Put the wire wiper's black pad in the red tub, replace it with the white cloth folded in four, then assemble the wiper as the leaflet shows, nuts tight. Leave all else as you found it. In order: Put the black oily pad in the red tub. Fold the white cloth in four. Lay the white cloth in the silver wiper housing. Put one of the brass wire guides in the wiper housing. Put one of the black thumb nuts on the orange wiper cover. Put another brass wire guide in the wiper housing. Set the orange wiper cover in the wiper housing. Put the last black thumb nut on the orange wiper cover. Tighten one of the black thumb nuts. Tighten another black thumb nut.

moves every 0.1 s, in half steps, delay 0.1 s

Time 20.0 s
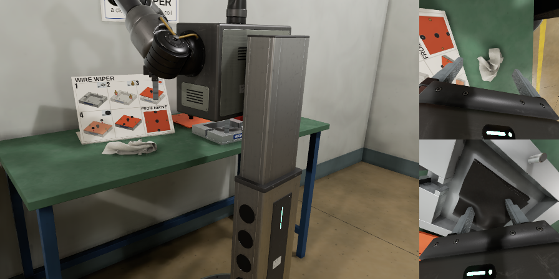C518 R523616641500600499491499400070e562518678 L448567591500600500516500401110e420462546

hold
R501504502502500499490
R501504502500500500490
R501504502500500500490
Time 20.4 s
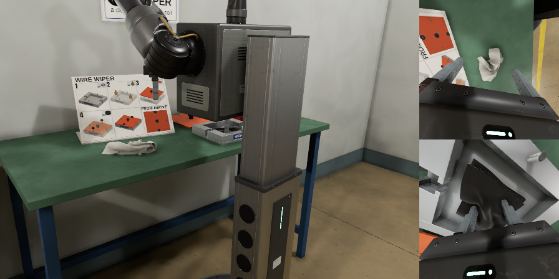C518 R523616641500600500491500400052e561518678 L448567591500600500516500401110e420462546

R503504501502500499490
R503504501502500499490
R502504499502500499490
R501504502500500500490
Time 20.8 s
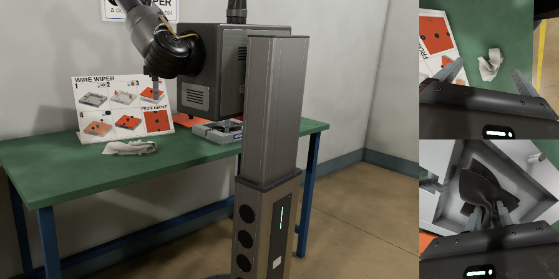C518 R523616641500600500491500400033e561518678 L448567591500600500516500401110e420462546

R501504502500500500490
R501504502500500500490
R501504502502500499490
R501504502502500499493
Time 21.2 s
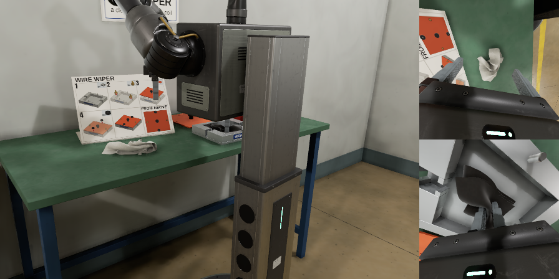C518 R523616641500600500491500400014e562518678 L448567591500600500516500401110e420462546

R501504502500500500494
R501504502500500500500
hold
hold
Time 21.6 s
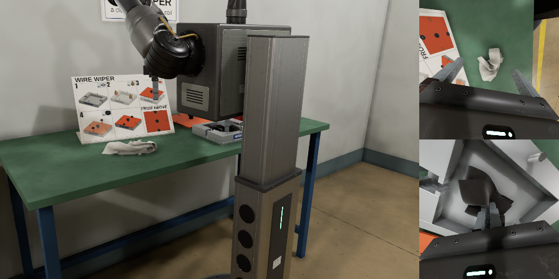C518 R523616642500600500491500400006e562518678 L448567591500600500516500401110e420462546

R500458500500500500490 L485504496500468500500
R500412500 L471508489500434500500
R500376500 L459512484500412500500
R502374499e522396485 L458512482500412500500
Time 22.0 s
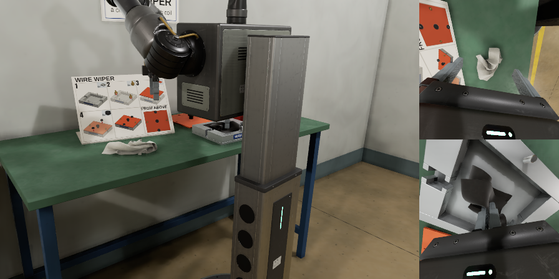C518 R523609642499600500491500400004e563512678 L445567590500600500534500406110e417463545

R503380507501500497500e525378477 L461510483500416500500
R508390516e530362464 L465510486500422500500
R517408541e558392462 L465510487500422500500
R526426570e588442470 L463512486501418502500
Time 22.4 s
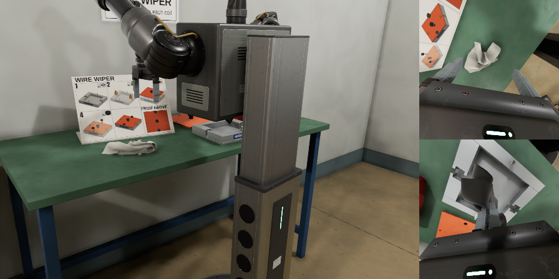C518 R523587643500600500491500400004e568491674 L438569587500600500579499438110e410466541

R536454596e602496482 L463512486501414502500
R544478614e592522488 L461512487500410500500
R547494620e575532492 L461512487500410500500
R545500620e557528494 L458512486500410500500
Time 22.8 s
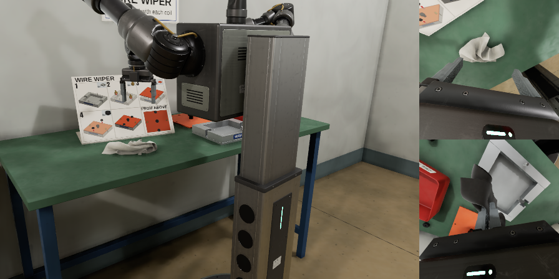C518 R529576659500600499491499400004e585486670 L431572584500600500599500490110e405470537

R542500619e541522494 L459514484500412500500
R542500619e527516496 L457512483500412500500
R544500619e513514499 L461512483500412500500
R545500620e501508502 L462510485498412501500
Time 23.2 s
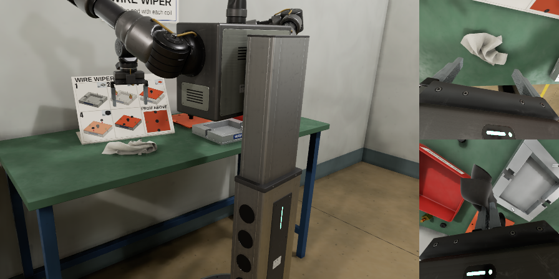C518 R537576682500600499491499400004e595491669 L423574582500600500588500547110e399474533

R545500620e489504505 L460510485498412501500
R543500621e476498509 L460512485500412500500
R542506619e465506514 L463516486500410500500
R541516618e454518519 L465518487500412500500
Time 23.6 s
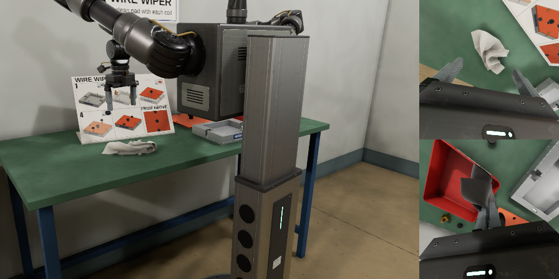C518 R546576704500600499491499400004e593492669 L416576579500600500548500588110e395477528

R534544597e455538523 L471524489500428500500
R524574566e464554523 L479528492501454502500
R511600534e481570520 L487534495499478503500
R506610513e491574515 L494538496
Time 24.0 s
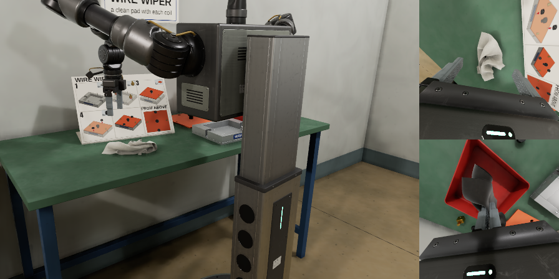C518 R552583722500600499491499400004e585498673 L410580577500600500502500600110e391482525

R502614504e494574511 L498532496500500500500
R500614500e491576509
R500588500e494564505
R499548498e499534503
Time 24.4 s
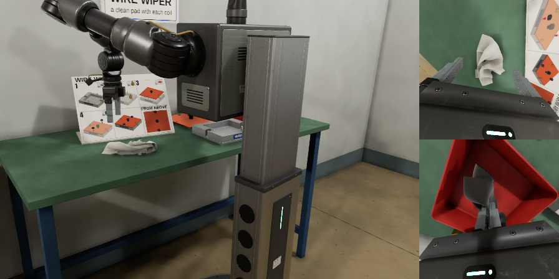C518 R553604724501600500491500400004e583511676 L409586576500600500499500600110e390486526

L500500500
hold
hold
hold
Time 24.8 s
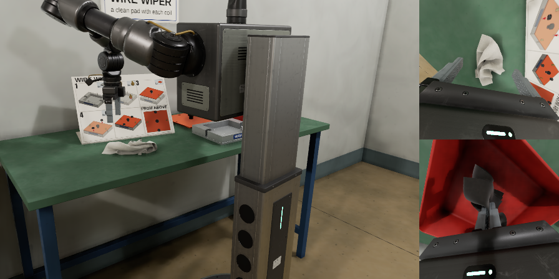C518 R553610724500600500491500400004e583516676 L409586576500600500499500600110e390486526

R500500500500500500540
R500500500500500500540
R500500500500500500540
R500498500500500500538
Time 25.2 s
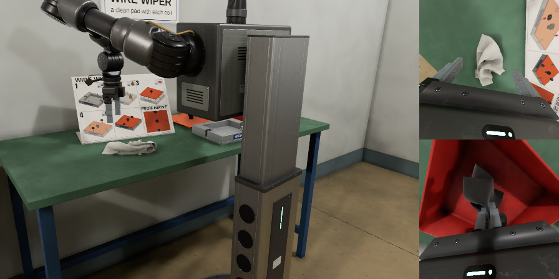C518 R553610724500600500491500400012e583516676 L409586576500600500499500600110e390486526

hold
hold
hold
hold
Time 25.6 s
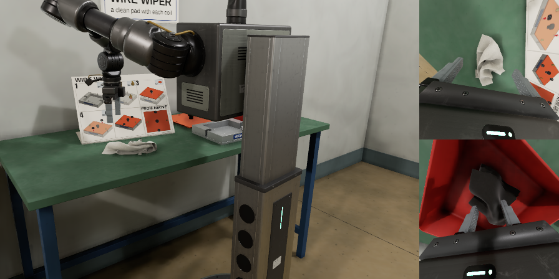C518 R553610724500600500491500400050e583516676 L409586576500600500499500600110e390486526

R499500498
hold
hold
R500500500
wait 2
R500466500 L496508495500470500460
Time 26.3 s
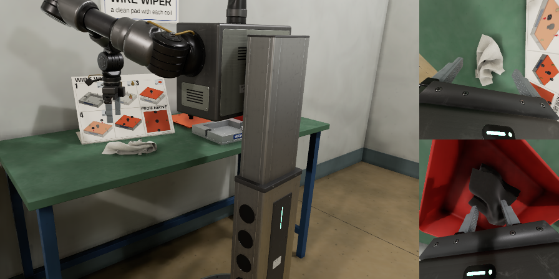C518 R553610724500600500491500400050e583516676 L409586576500600500499500600110e390486526

R500434500 L490516489500440500460e492514493
R500410500 L487522486500422500460
R501408497 L486522484500420500460
R499410498 L487524486500420500460
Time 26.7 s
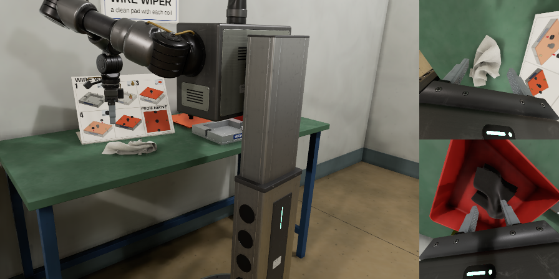C518 R553600724500600500491500400050e585511676 L408589575500600500469500595079e389488525

R500416500 L487524486500418500470
R500446500 L487524486500420500500e487524486
R500474500 L487522486500418500500e490522487
R499496498 L488524488500418500500e490522489
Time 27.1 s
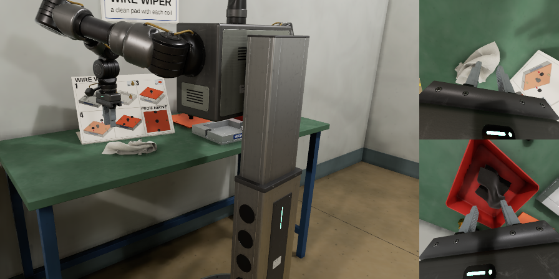C518 R553585724500600501491501400050e586505675 L405593572500600500425500566034e386494522

L490526489500420500500
L491528491500430500500
L491532491500444500500
L492538493500466500500
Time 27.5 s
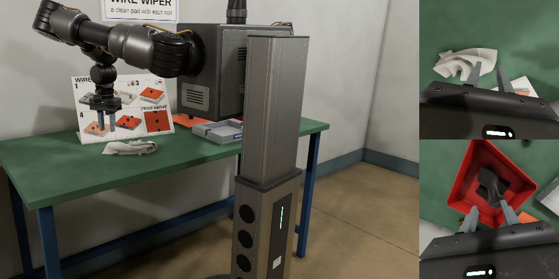C518 R553585724500600500491500400050e586504675 L403598570500600500402500520034e384499520

L495542494
L498530496500496500500
L499514498
L500502500
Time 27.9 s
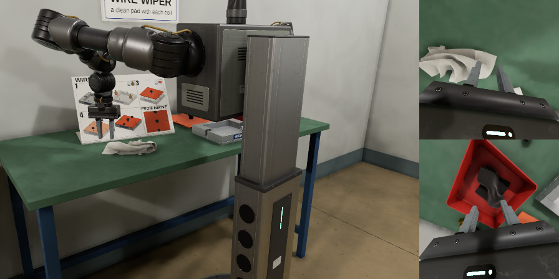C518 R553585724500600500491500400050e586505675 L402605569500600500400500505034e383505520

hold
hold
L500526500
L499554498e498532510
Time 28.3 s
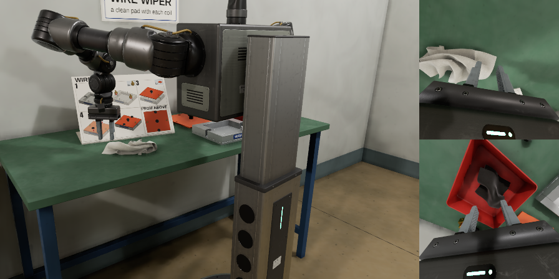C518 R553585724500600500491500400050e586505675 L402605569500600500400500505034e383505520

L501568497
L499558498
L502546499
L500530500
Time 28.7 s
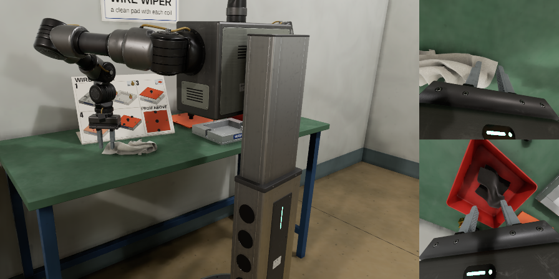C518 R553585724500600500491500400050e586504675 L402616569500600500400500505034e383512523

L500516500
hold
hold
hold
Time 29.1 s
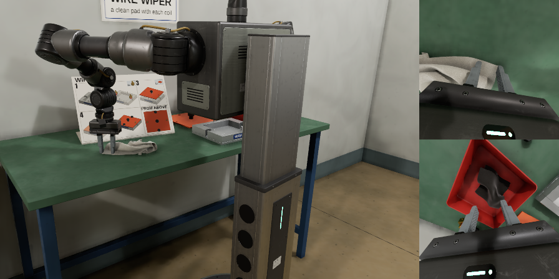C518 R553585724500600500491500400050e586504675 L402619569500600500400500505034e383515523

L499504498500498500490
L499504498500496500490
L500504500500498500490
L500504500500502500490
L499504498500504500490
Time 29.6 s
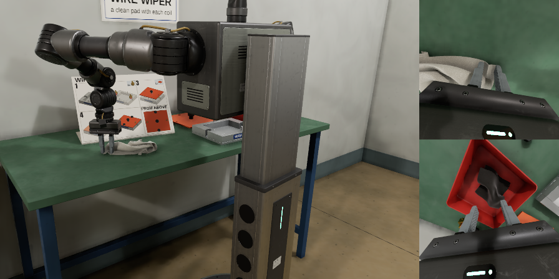C518 R553585724500600500491500400050e586504675 L402619569500600500400500504024e383515523

L499504498500502500491
L499504498500500500493
hold
L499504498498500501495
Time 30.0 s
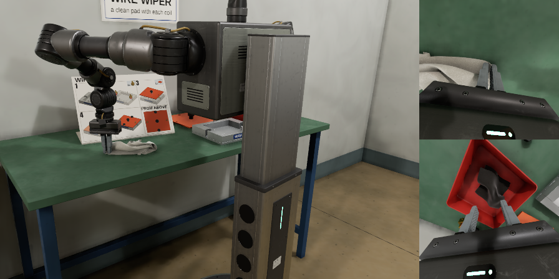C518 R553585724500600500491500400050e586504675 L402619569500600500400500505006e383515523

hold
hold
R482498484499474494506e488486499 L509462509
R466498465500450487500e478474499 L518418520e506440508
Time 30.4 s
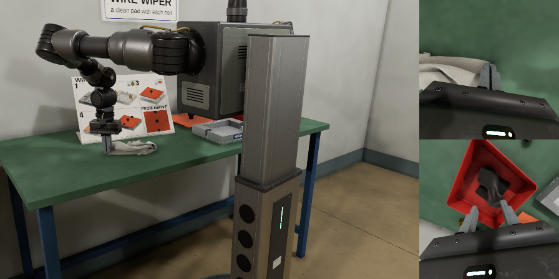C518 R553585724500600500491500400050e586504675 L402619569500600500400500505002e383515523

R454494453502434481500 L526384532e512414512
R455494450502434481500 L527378529e517412512
R456496452505432482500 L530380530e521416512
R455498455506432484500 L528382531e525418511
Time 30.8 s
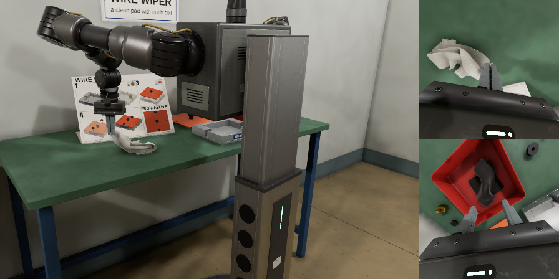C518 R545584715511599504532500405056e581499675 L407599574500600500400500505002e385502525

R453496456509432485500 L529382533e530418513
R451496456511432486500 L529384535e533420514
R450496455514432487500 L532388536500504500500e536426516
R450496455514434487500 L533398538500512500500e540432519
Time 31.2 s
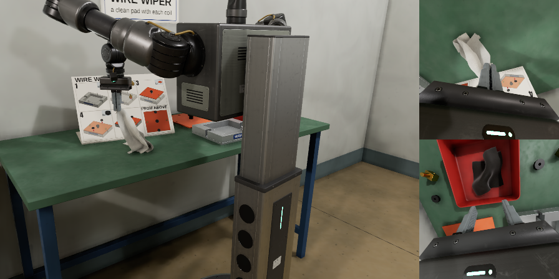C518 R536583707516597517571500429056e577496675 L412576581500600500400500505002e390486527

R447496456515434489500 L528420531499538503500e541442521
R448496458514434491500 L520446524498566505500e538452520
R445496457515432495500 L516460519499584507500
R445494457516432497500 L514464520499588507500
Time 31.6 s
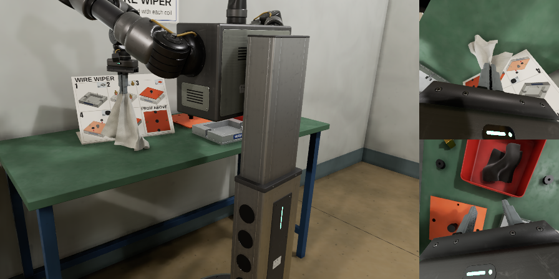C518 R526583699512594533594500466056e572493675 L417562586497600500406498534002e398475531

R444494455519432498500 L516462521502588508500
R444494455518432501500 L516464521502588508500
R441496454519432502500 L517464523503588507500e527464501
R441496454517434503500 L518466525503586507500e525464497
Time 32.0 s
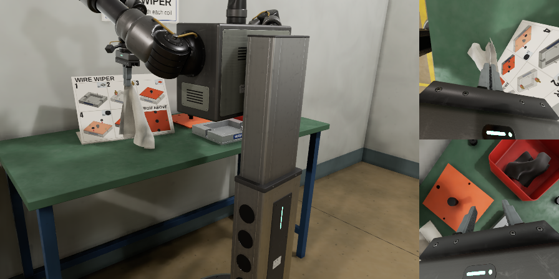C518 R515582690495589546599500511056e569492675 L420555590493600503440493580002e403468533

R440496451516434506500 L520466524506588508500e521468493
R442494450515434509500 L521466526507588506500e515474489
R441494448516432510500 L521464526509588505500
R441494448514432511500 L523464527508588503500
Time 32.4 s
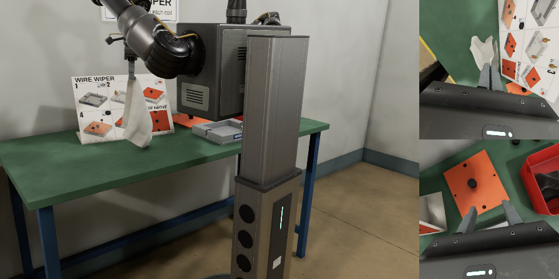C518 R504581681471583548585500552056e570494675 L424549595492599511494488599002e407462532

R440496446512432512500 L523466527508588503500
R440494446511432515500 L523466527507588501500
R441494444510432517500 L523466525509588500500e505486487
R443492443507432519500 L525466526510588498500e506486489
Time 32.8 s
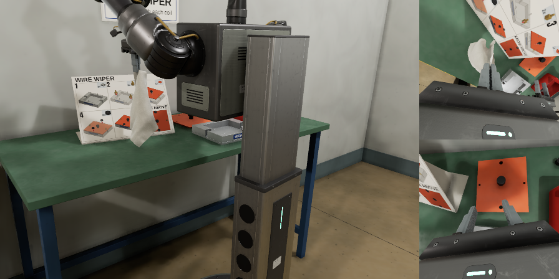C518 R492580671446576536554499584056e579503676 L428542600500598519549484586002e408459530

R444492440505432520500 L526466523510588498500
R444490440503430521500 L525468521507586497500
R444492440502432519500 L522482519505574497500
R445492439500432520500 L516500515505560496500
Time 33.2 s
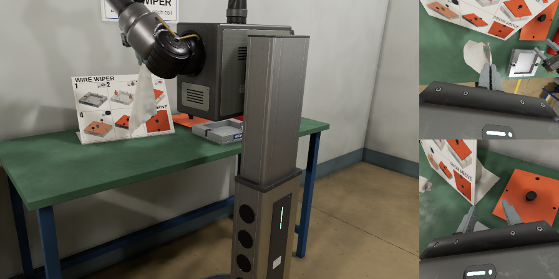C518 R482579659427568510513500599056e589513675 L433536605513597520587479545002e410457528

R446494437496430520500e477518506 L509524509503536497500
R449494438494430520500e465514510 L503542503
R451492437493430519500e447508514 L502554499
R453492436491430518500 L499556498
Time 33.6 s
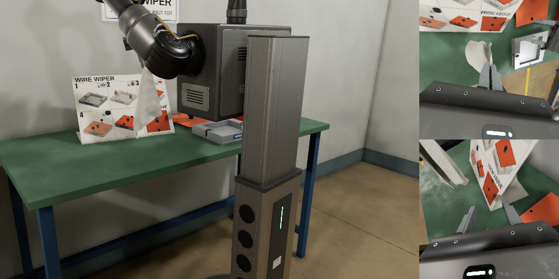C518 R472577648423558475469500595056e585517676 L435541606518597518594477525002e409459531

R455492435490430516500 L499558498
R460494442489436514500 L497554499
R473494462492458510500 L498536501
R488498484495482504500
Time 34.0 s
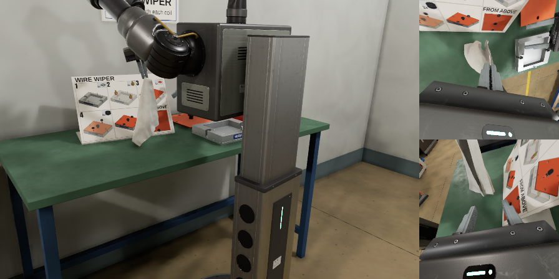C518 R463576636436548440431500573056e571519678 L435551606518597518594477525002e406465534

R500498496 L504500498
hold
hold
hold
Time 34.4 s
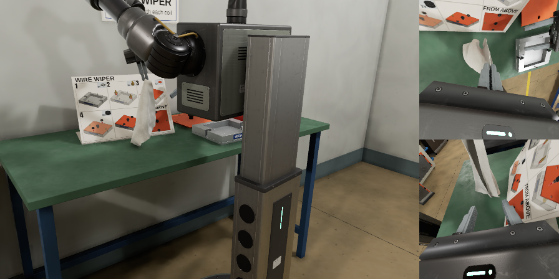C518 R463576635438547437428500570056e567519678 L435552606518597519594477525002e405466534

hold
R496500500 L496500500
hold
hold
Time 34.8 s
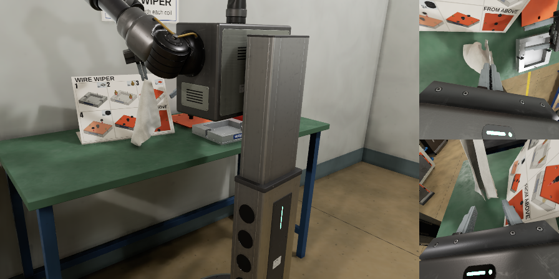C518 R462576635438547437429500570056e567519678 L435552606518597519594477525002e405466534

hold
R500502500
hold
R500500500
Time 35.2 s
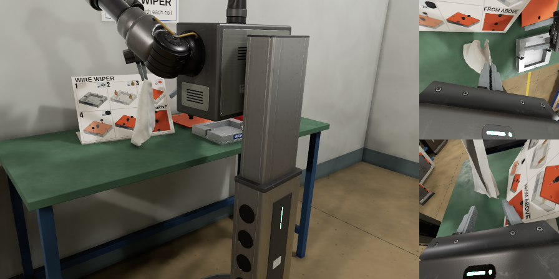C518 R462576635438547437429500570056e567519678 L434552606518597519594477525002e405466534

hold
hold
hold
hold
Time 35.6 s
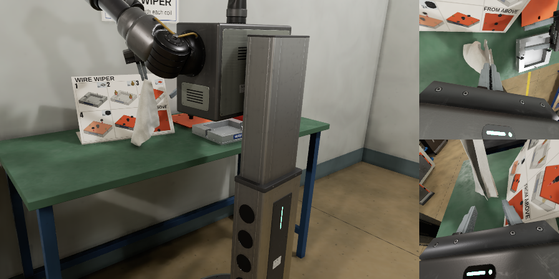C518 R462576635438547437429500570056e567519678 L435552606518597519594477525002e405466534

hold
hold
hold
hold
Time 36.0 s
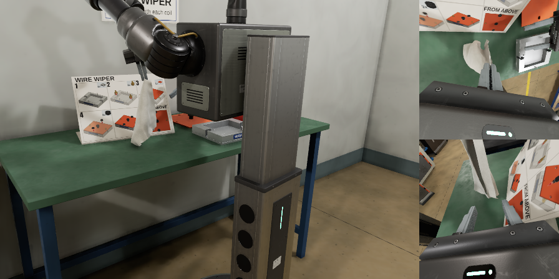C518 R462576635438547437429500570056e567519678 L435552606518597519594477525002e405466534

hold
hold
hold
hold
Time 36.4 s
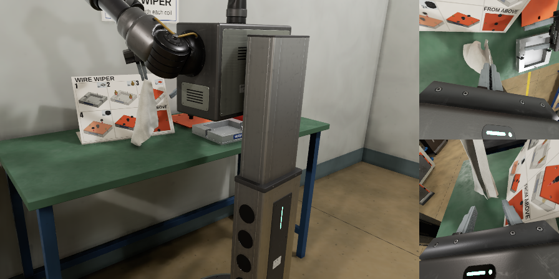C518 R462576635438547437429500570056e567519678 L435552606518597519594477525002e405466534

hold
hold
hold
hold
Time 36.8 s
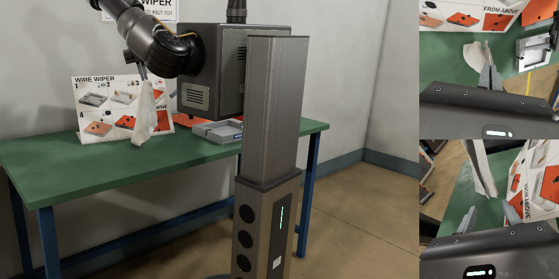C518 R462576635438547437429500570056e567519678 L435552606518597519594477525002e405466534

hold
hold
hold
hold
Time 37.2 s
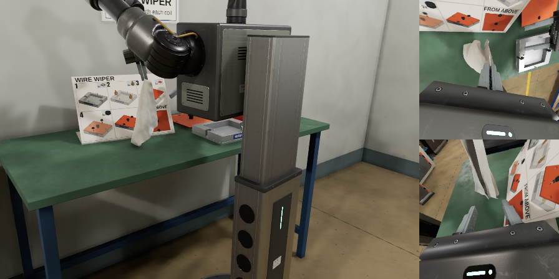C518 R462576635438547437429500570056e567519678 L435552606518597519594477525002e405466534

hold
hold
hold
hold
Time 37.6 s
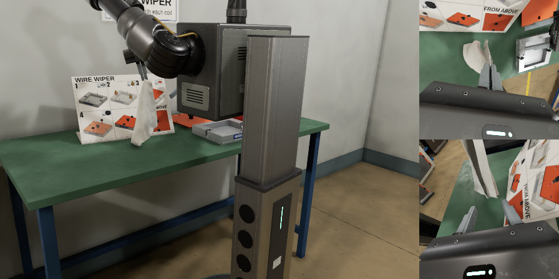C518 R462576635438547437429500570056e567519678 L435552606518597519594477525002e405466534

hold
hold
hold
hold
L501498497503522505500
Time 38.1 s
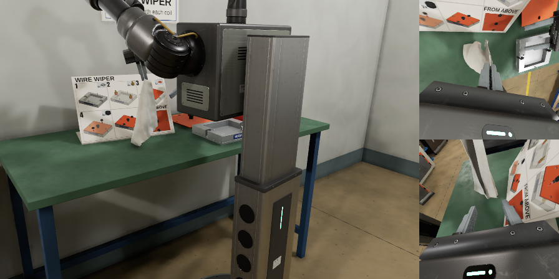C518 R462576635438547437429500570056e567519678 L435552606518597519594477525002e405466534

L505498496505542511500e520480504
L506496495506556513500
L509496496506556513500
L507494497508556512500
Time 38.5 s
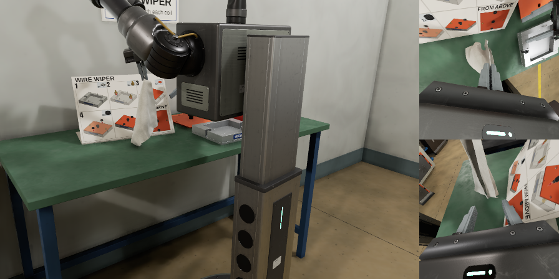C518 R462576635438547437429500570056e567519678 L435552606517597517598482504002e408463535

L505496496510556511500
L505496496511556510500
L507494497512556508500
L510494498512556508500
